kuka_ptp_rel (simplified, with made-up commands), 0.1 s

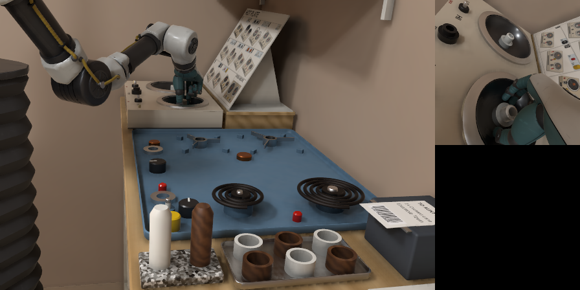R joints 34 0 77 12 -75 -19, 615 -198 50, 1 0 -100, 94 33 1, 47, tips 15 16 124, 24 77 125, 6 78 125, -10 41 62, -22 39 56. Torso joints 423. Base. Camera -498 -858 369, 85 41 -32, 45 -89 6

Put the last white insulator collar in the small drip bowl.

PTP_REL {A1 0.07, A2 0.01, A3 0.31, A4 -0.01, A5 -0.38, A6 0.08}
GRIP(47.2)
SET_ring({ring_x 0.0, ring_y -0.3, ring_z 1.2})
